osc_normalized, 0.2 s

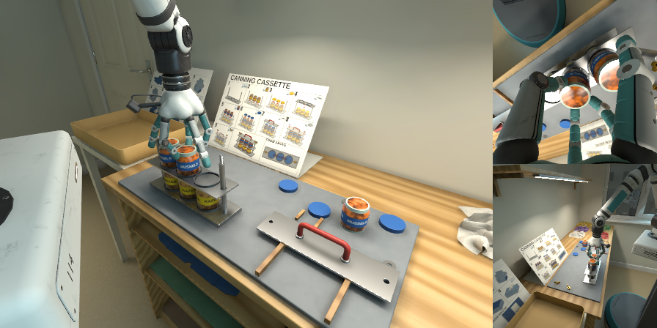R 373 321 984, 0 0 -100, 90 43 0, 49, tips 0 -32 148, 94 -31 143, 19 27 147, -19 27 147, -102 -33 139. Base. Camera 227 -247 1252, 43 76 -48, 87 -49 -1

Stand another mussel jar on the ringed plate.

[0.000, 0.000, 0.000, 0.000, 0.000, 0.000, 0.33, 0.000, -0.022, 0.001, 0.000, 0.000, 0.000, 0.016, 0.016, 0.002, -0.008, 0.022, 0.001, 0.000, 0.000, 0.000, 0.000, 0.000, 0.000]
